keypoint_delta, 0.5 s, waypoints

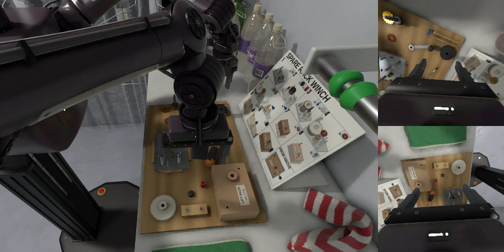R 17 393 274, 0 100 0, -100 0 -8, 110. L 112 477 665, -1 100 0, 93 1 37, 74. Base. Camera 626, 0 72 69, 100 0 0

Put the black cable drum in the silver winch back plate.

R499499500500501500500501500 L525565502500498507505501497 B500500500
